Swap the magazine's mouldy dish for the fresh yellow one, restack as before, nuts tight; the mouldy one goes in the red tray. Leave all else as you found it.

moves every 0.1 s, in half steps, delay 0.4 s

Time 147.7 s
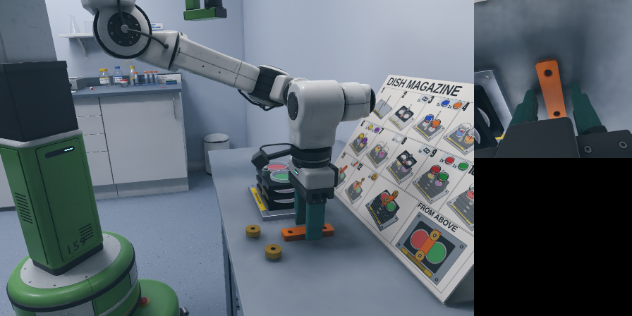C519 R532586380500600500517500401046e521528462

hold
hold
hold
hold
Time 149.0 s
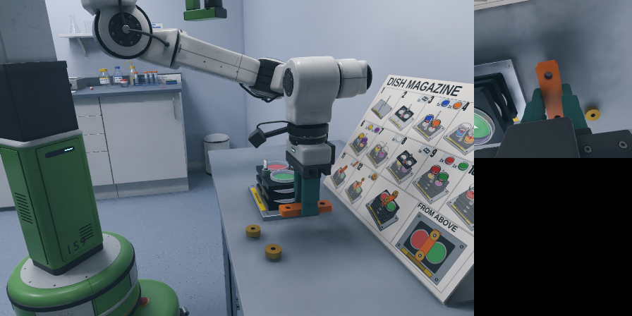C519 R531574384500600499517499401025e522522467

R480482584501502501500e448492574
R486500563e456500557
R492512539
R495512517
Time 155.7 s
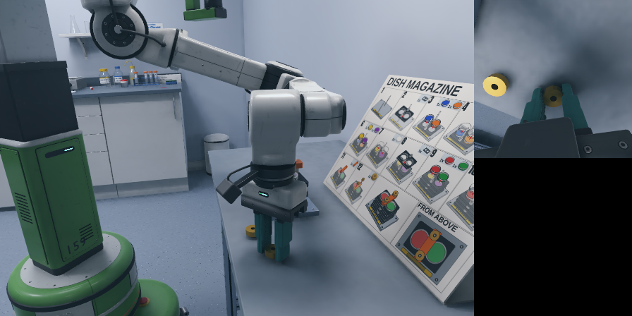C519 R514586365500600500576500435026e526525446

R523436564500480500500e497468568
R528432582500474500500e491464584
R528436591500470500500e483466590
R530442595500468500500e474470593
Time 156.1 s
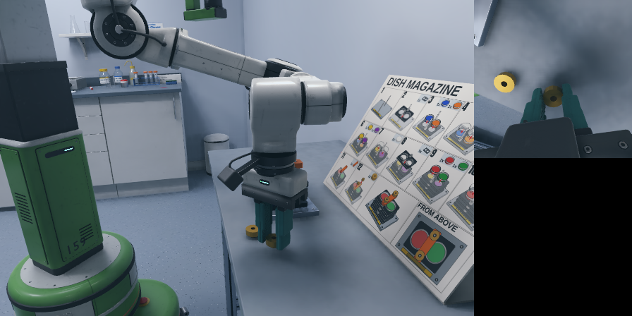C519 R515581368500600500578500437026e526523448

R533444598501468501500e469470591
R534450599501468501500e461474589
R534456599500466500500e453480590
R530468595500468500500e450484581
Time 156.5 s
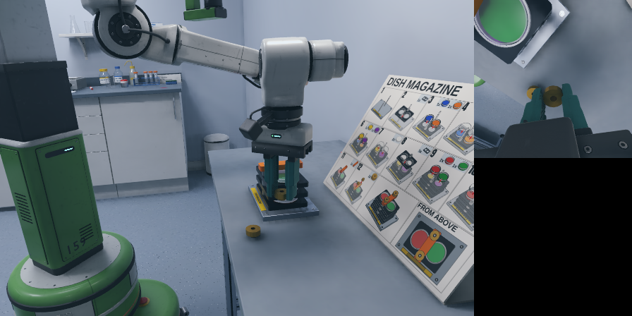C519 R521567386500600499589499454026e524516466

R528482585501472499500
R520502559503480500500
R511514535501490501500
R505514515500496500500
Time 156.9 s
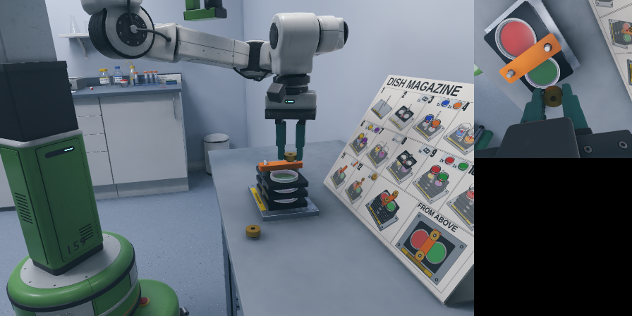C519 R528557407500600499597500477026e515511486

hold
hold
hold
R499502499
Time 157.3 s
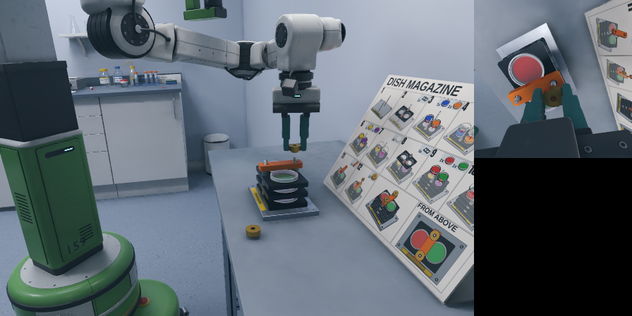C519 R531558418500600500599500490026e508511496

R499508499
R500514500
R500516500
R500514500
R500510500500508500500
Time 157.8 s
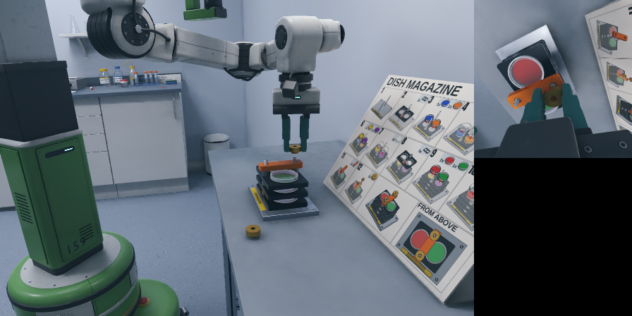C519 R531558419500600500600500490026e507512497

R500504500500550500500e503488500
R500502500500594500500
R500502500500614500500e504472504
R500502500500618500500
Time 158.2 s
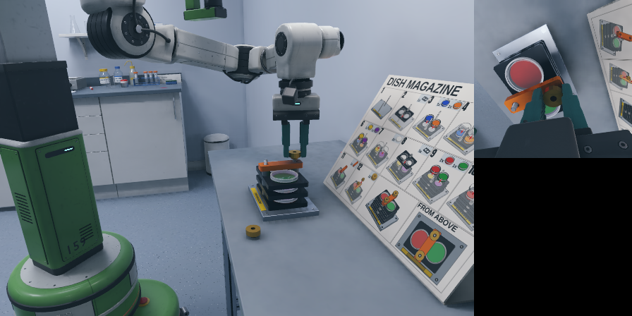C519 R531561418500600500599500490026e506514497

R500502500501620499500
R500500500501620499500e504480501
R500500500500616500500
R500500500500614500500
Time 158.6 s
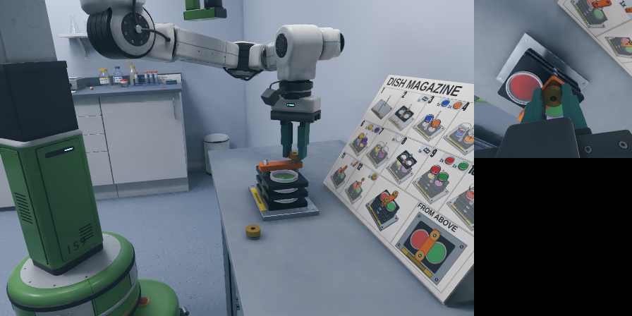C519 R531562418500600500578500437025e507510497

R500500500500614500500
R500500500500614500500e499504501
R500500500500616500500
R500500500500618500500
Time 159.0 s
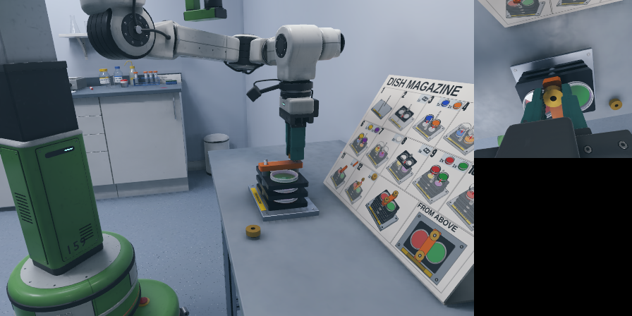C519 R531562418500600500501500400025e508506497

R500500500500616500500e499504501
R500500500500614500500
R500500500500614500500
R500500500500614500500e500502500
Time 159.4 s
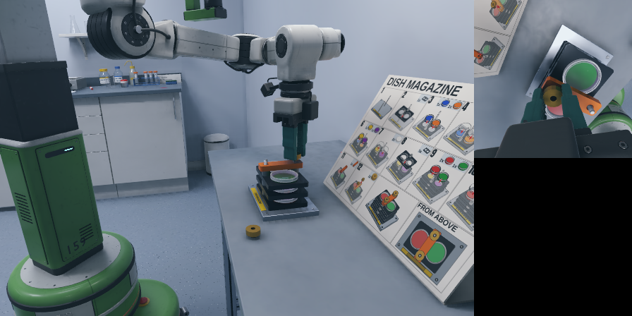C519 R531562418500600500425500434025e508506497

R500500500500614500500
R500500500500614500500e499506501
R500500500500614500500
R500500500500614500500e499502501
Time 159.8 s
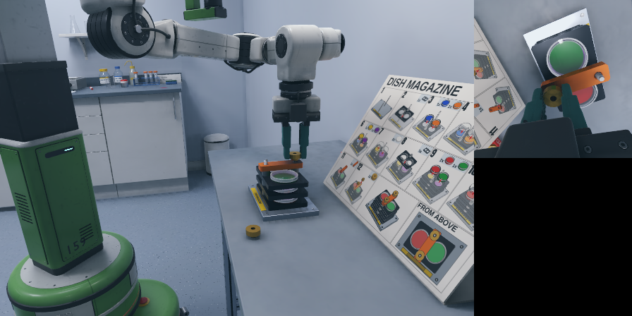C519 R531562418500600500401500513025e508505497

R500500500500614500500
R500500500500614500500
R500498500500614500500e499504501
R500498500500616500500
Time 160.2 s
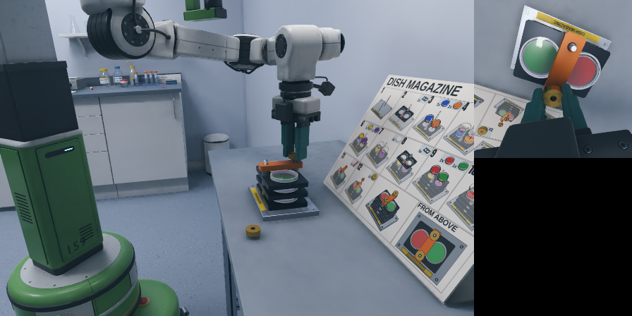C519 R531562418500600500445500583025e508506497

R500498500500600500515
R500498500500556500510
hold
hold
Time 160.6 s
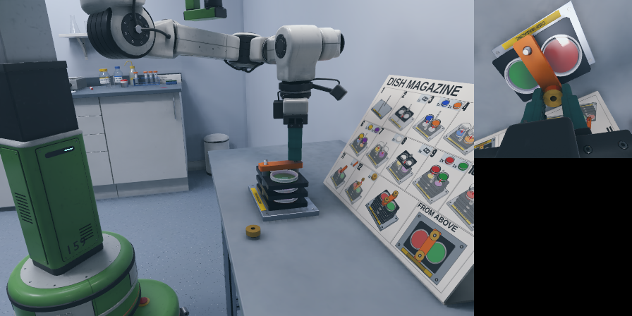C519 R531562418500600500526500597025e508506497

hold
hold
R500500500500482500500
R500500500500438500500
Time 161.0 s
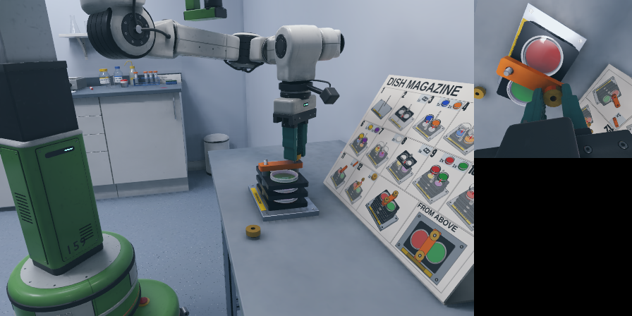C519 R531562418500600500567500575026e508505498

R500500500500400500500e499512499
R499500501500384500500
R497500500500382500500
R499500499500382500500e498520496
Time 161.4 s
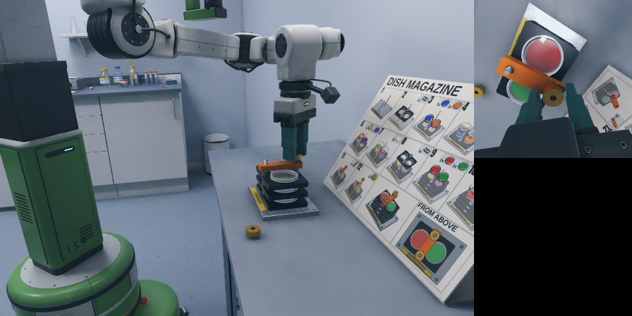C519 R531562418500600500563500578035e508505497

R500500500500382500500
R500500500500382500500
R500500500500382500500e497522497
R500498500500382500500
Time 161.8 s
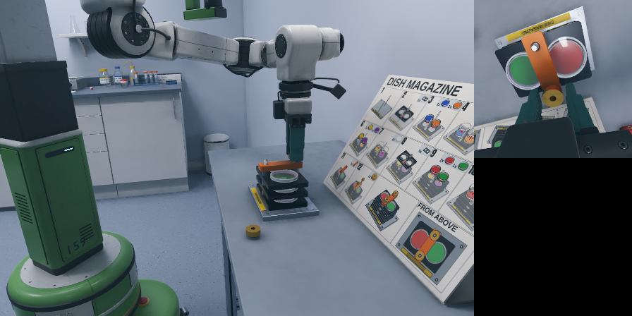C519 R531562418500600500487500599035e507509497

R500498500501384501500
R499500499500384500500
R500500500500382500500e495524493
R500500500500382500500
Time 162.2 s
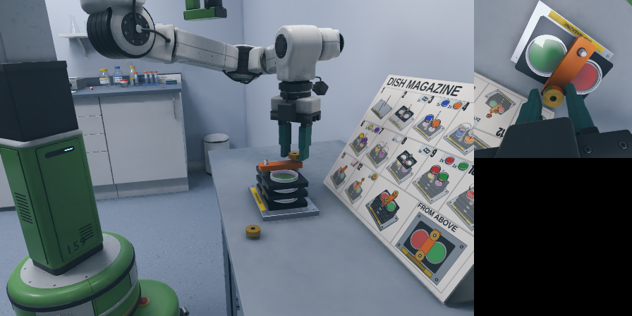C519 R531562418500600500415500553035e506514497

R500500500500384500500e498518493
R499500499500386500500e503496500
R500498500500386500500
R500498500500388500500e499506499
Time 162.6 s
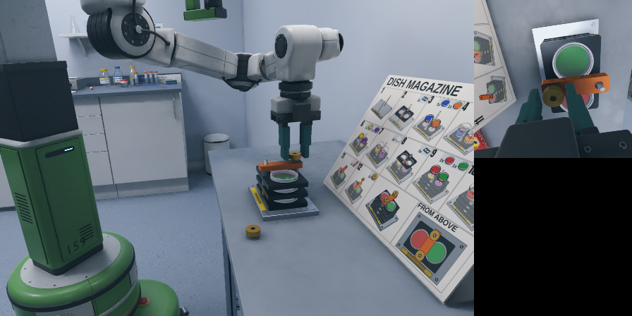C519 R531562418500600500405500469035e505520495

R500500500500388500500e501494501
R499500501500386500500e500498500
R500500500500384500500e499506499
R500500500500384500500e501496499
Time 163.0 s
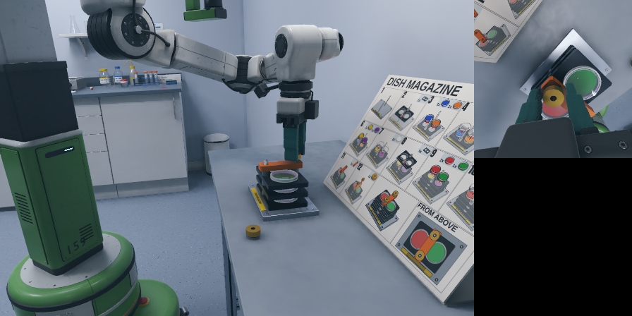C519 R531562418500600500461500408035e505522495

R500500500500386500500
R500500500500388500500e500496503
R499498499500392500482e502488507
R499498501500424500500e502488504
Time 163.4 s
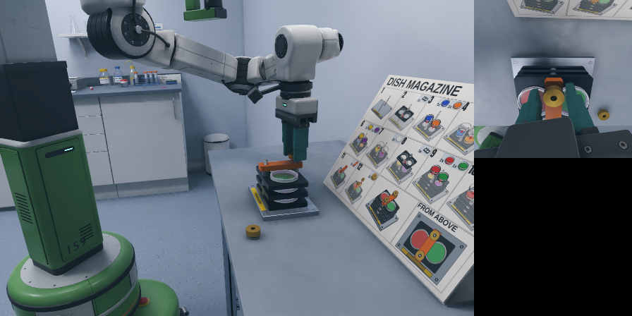C519 R531562418500600500544500410035e505522494

R500500500500460500500e500492506
R500500500500484500500
hold
hold
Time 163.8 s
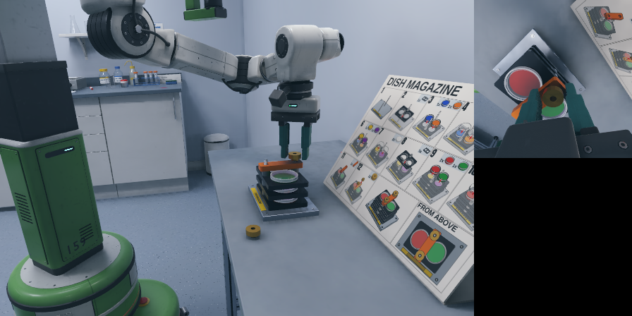C519 R531562418500600500596500472035e505521495

hold
hold
hold
R500498500500550500500e508452512
